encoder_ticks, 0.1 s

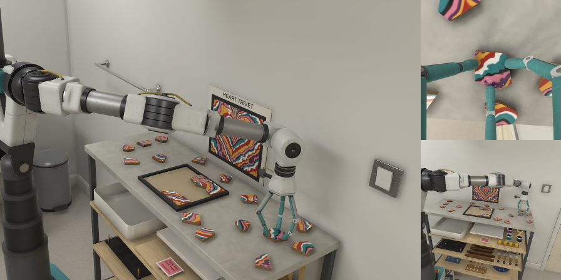R joints 94 68 -114 37 108 -77 1, 442 -825 22, 0 0 -100, 83 -56 0, 45, tips 0 -28 199, 26 15 200, -25 14 199. Torso joints 383. Base. Camera -549 -1445 792, 68 63 -38, 70 -72 6
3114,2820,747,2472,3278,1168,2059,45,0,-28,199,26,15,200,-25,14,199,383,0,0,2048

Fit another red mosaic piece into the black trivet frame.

3127,2827,745,2486,3269,1163,2067,30,0,-19,197,13,8,196,-13,8,196,383,0,0,2048
